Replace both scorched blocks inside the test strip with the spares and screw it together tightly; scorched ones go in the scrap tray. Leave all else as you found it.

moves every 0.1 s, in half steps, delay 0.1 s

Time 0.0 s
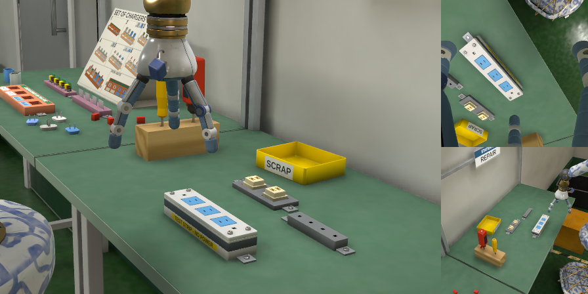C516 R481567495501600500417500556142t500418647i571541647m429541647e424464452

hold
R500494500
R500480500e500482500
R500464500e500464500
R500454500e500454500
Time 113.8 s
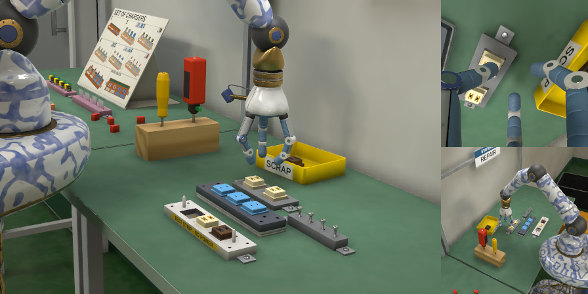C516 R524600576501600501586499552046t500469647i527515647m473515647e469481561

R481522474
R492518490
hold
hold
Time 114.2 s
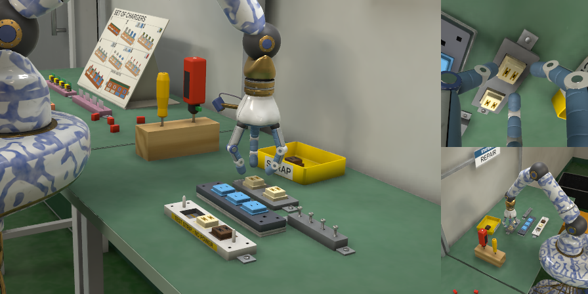C516 R521603571500600500586500552046t500469647i527515647m473515647e468479558

hold
R505508496
R509516494
R508518495
R504518498
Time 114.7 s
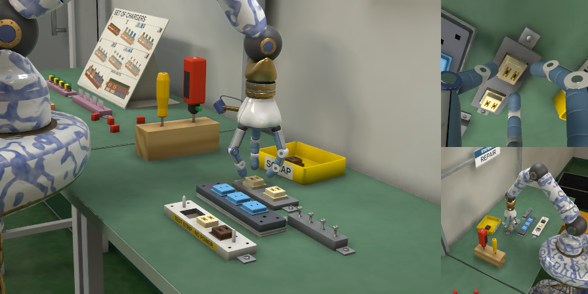C516 R522605570500600500586500552046t500469647i527515647m473515647e470481558

R499516497
R498514499
R500510500
R500504500500498500500
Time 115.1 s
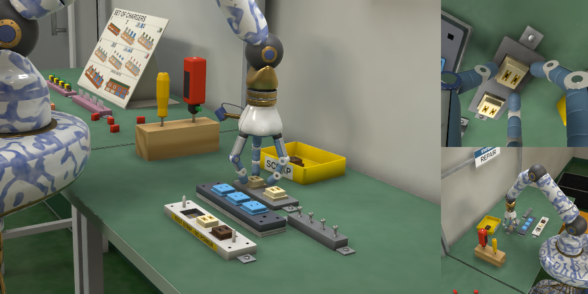C516 R522608570500600500586500552046t500469647i527515647m473515647e471483558

hold
R500498500
hold
hold
Rt500505500i495498500m505497500
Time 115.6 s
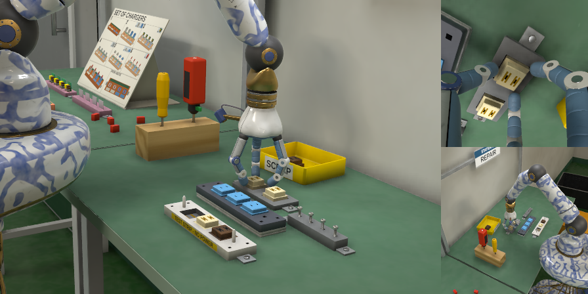C516 R522609570500600500585500553046t500469647i527515647m473515647e472483558

hold
Rt500505500i495498500
Rt500505500i495497500m505497500
Rt500505500i496497500m504498500
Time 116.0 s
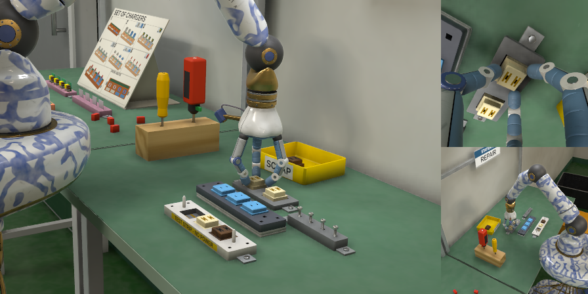C516 R522609570500600500585500553036t500474647i522513647m478513647e472483558

Rt500503499i495497498m504498498
Rt500506497i491495496m508495496
Rt500507496i490494495m509495495
R500494500
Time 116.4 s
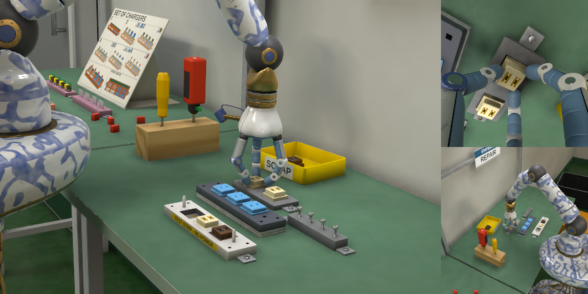C516 R522609570500600500585500553032t500476647i521512647m479512646e472483558

R500486500m509495496
R500478500
R498474499
R496466495
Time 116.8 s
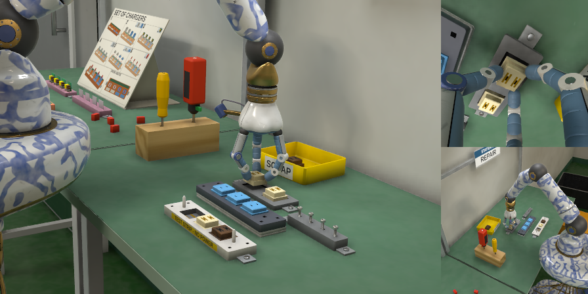C516 R522606570500600500585500553032t500476646i521512647m479512646e470482558

R493454489
R480454471
R464466448
R450480428
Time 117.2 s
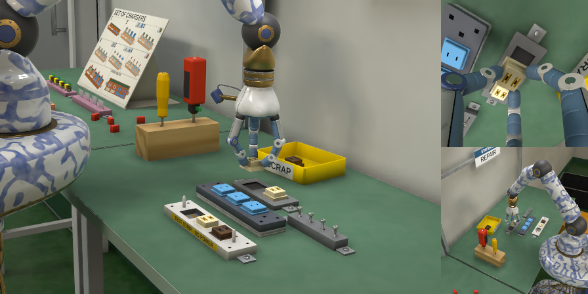C516 R519597566500600500585500553032t500476646i520512647m479512646e466476555

R443492416
R438498413t500507498i490494495m511495496
R438500413i489494495
R440500414
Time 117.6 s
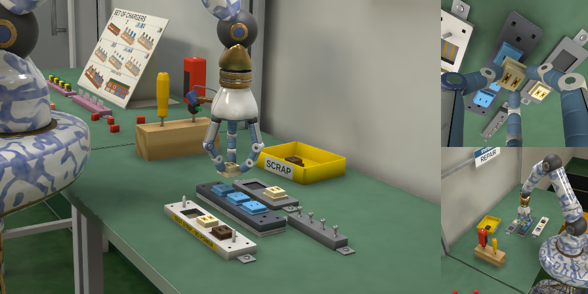C516 R507596548500600500585499553032t500476646i521512647m479512646e459468546

R441500412t500508497m511495495
R447508421
R458524439
R472538462
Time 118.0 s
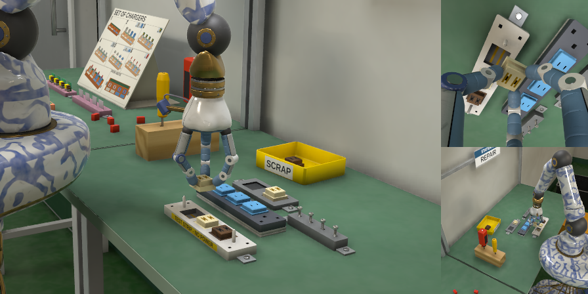C516 R495597531500600500585500553032t500476646i521512647m479512646e455464536

R486542480
R497530493
R498514499
hold
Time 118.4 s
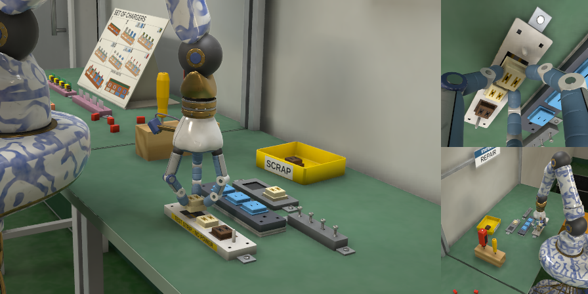C516 R492604527500600500585500553032t500476646i521512647m479512646e459467533

hold
hold
R499506502
R499512502500502500500
R500512500
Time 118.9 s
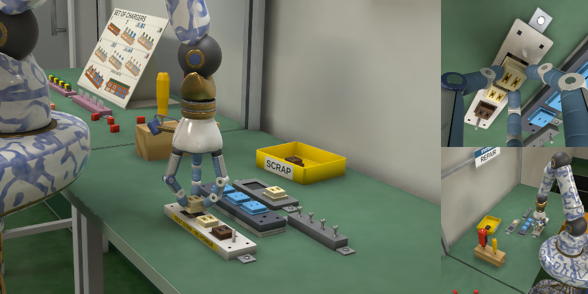C516 R492605527500600500585500553032t500476646i521512647m479512646e460468533

R500508500
R500506500
R500508500
R500508500
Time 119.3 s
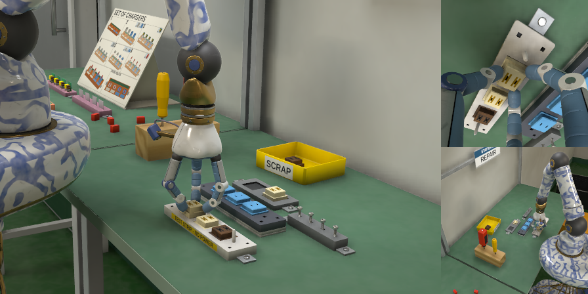C516 R492607527500600500586500552032t500476646i521512647m479512646e462469533

R500508500
hold
R500502500
hold
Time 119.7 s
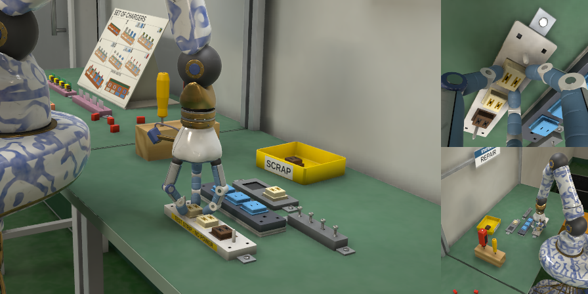C516 R492609527500600500586500552032t500476646i521512647m479512646e463470532

hold
Rt500503499i494497498m506497498
Rt500499500i500499500m501500500
Ri501500500m499501500
Rt500499500i502501500m498501500
Rt500498500i502502500m497501500
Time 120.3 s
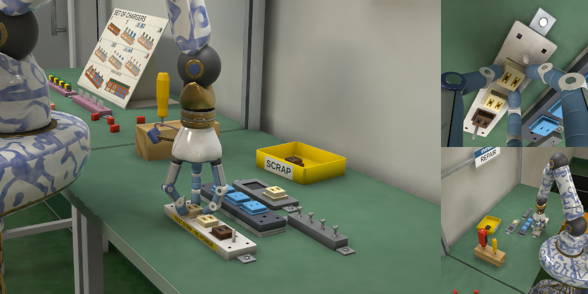C516 R492609527500600500586500552034t500474646i521512647m479512646e463470532

Rt500497500i503502500m497502500
Rt500495500i506504500m494503500
Rt500497500i506504500m494504500
Rt500498500i506503500m494504500
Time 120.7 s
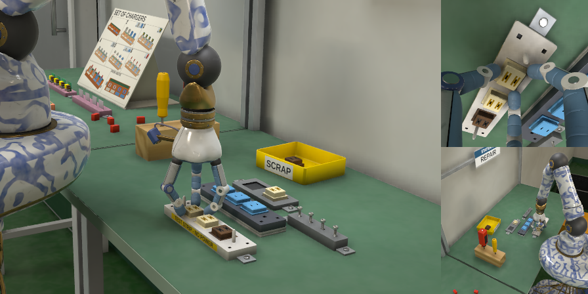C516 R492609527500600500586500552040t500471646i524514646m476513646e463470532

Rm496503501
hold
hold
R500488500i499499500
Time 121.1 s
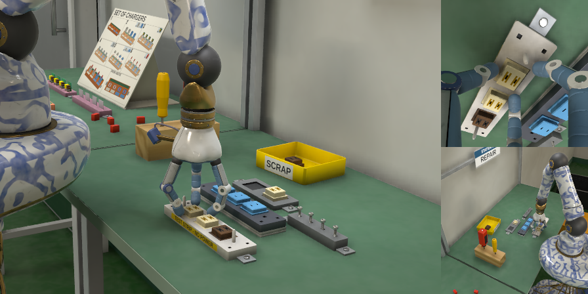C516 R492609527500600500586500552049t500469646i529517646m472516646e463470532

R501476498i498499500m499500501
R508470486m501499500
R518474471m502498500
R533484450502500501500
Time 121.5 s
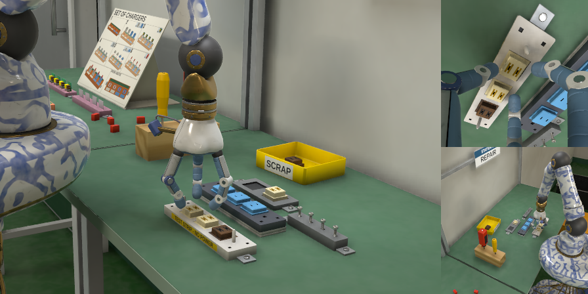C516 R493604525500600500586500552048t500469646i528516646m471517647e460468532

R544492431
R546498428
R542500434
R533502450
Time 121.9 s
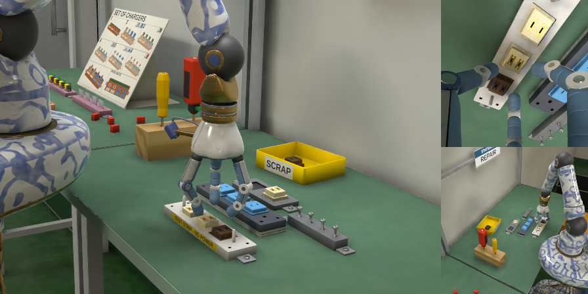C516 R502602511499600501586500552047t500469646i527516646m473515647e461470525

R522504464
R511504481
hold
hold
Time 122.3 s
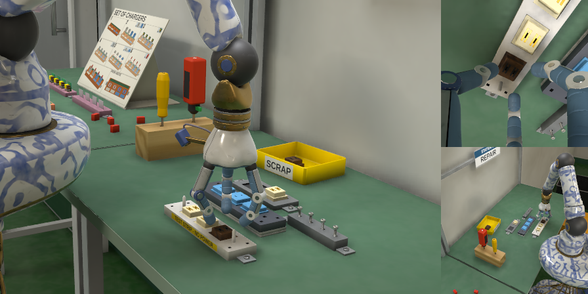C516 R506603505499600501586500552047t500469646i527516646m473515647e464473520

hold
R498510499
R499518497
R499520497
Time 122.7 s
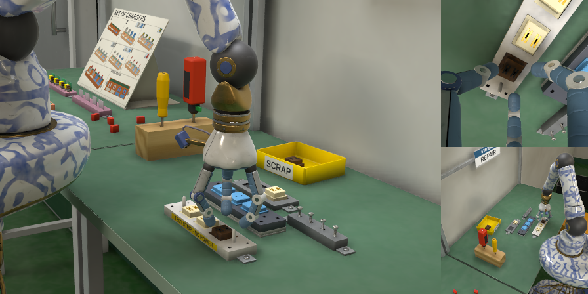C516 R505605505499600500586500552047t500469646i527516646m473515647e464473520

R500516500
R500516500
R500514500
R500510500
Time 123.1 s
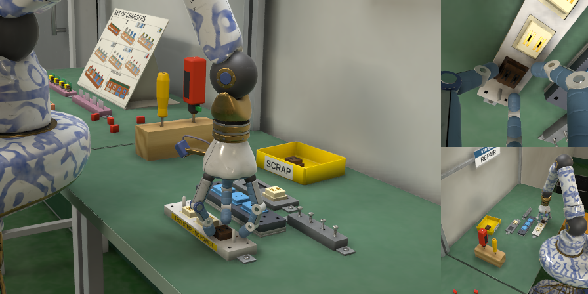C516 R506608505499600500586500552047t500469646i527516646m473515647e466475519

hold
hold
Rt500502500i498499500m502500500
Rt500508500i494496500m507497500
Rt500503500i498499500m502500500
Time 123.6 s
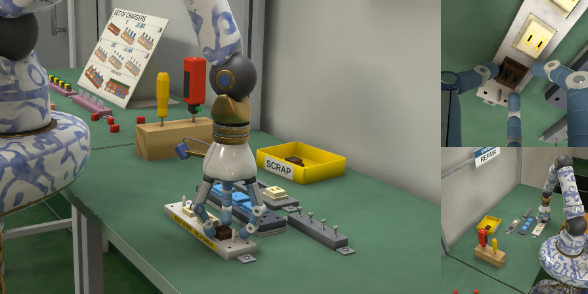C516 R506609504500600500586500552046t500470646i527516646m473515646e467476519

Rt500504499i495497499m506497499
Rt500506498i492496497m508495497
Rt500507497i490495496m510494496
R500500500
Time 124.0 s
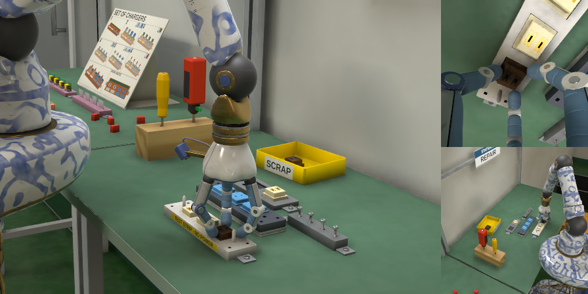C516 R506609504500600500586500552034t500475646i522513645m479512645e467476519

R500492500t500508498i492494497m507496498
R500482500t500507498
R499474502
R501468503
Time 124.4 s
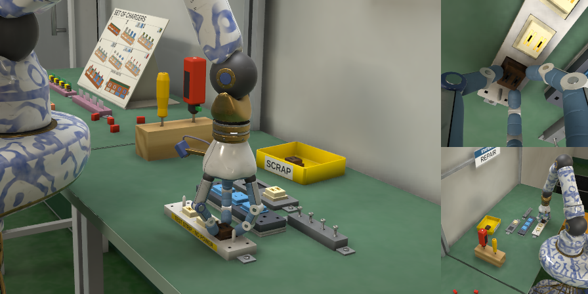C516 R505607504500600500586500552032t500476646i521512645m481511645e466475519

R505458510
R513452524
R525462551
R539478575
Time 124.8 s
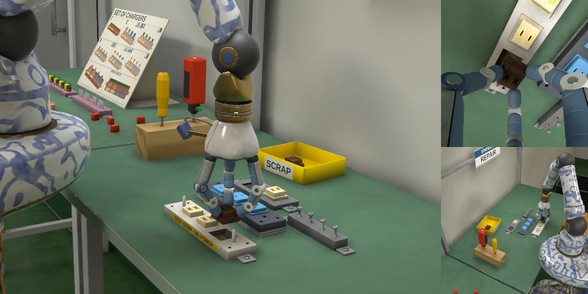C516 R507599507500600500586500552032t500476646i521512645m481511645e462470522

R545490591
R547498596
R548500597
R548500597
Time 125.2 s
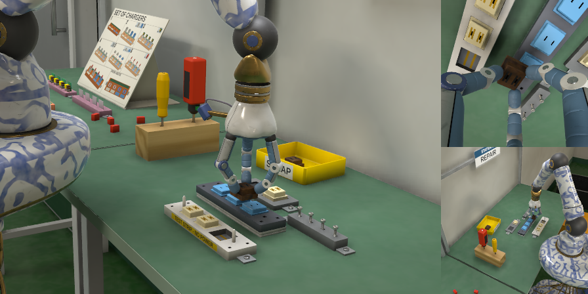C516 R516596525499600500586500552032t500476646i521512645m481511645e464471532

R548500595
R547500596
R547500596
R549500596
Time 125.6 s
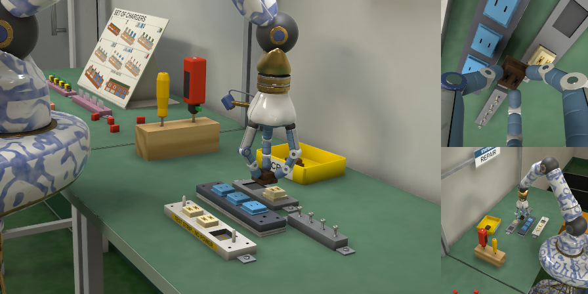C516 R526596546499600500586501552032t500476646i521512645m481511645e469476543

R549500596
R548500597
R547500596
R549500596
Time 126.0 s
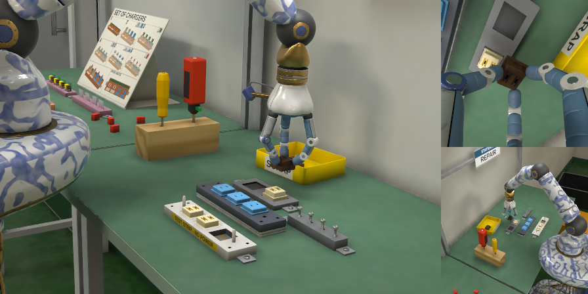C516 R536596566499600500586501552031t500476646i521512645m481511645e473484554

R549500596
R549500593499500497500
R542500584i493493497m507495497
R536502571
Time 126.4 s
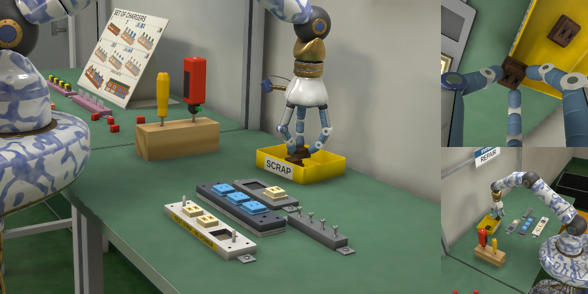C516 R547596587499600500586501552031t500476646i521512645m481511645e478496564

R528506554
R520508536
R510506518
hold
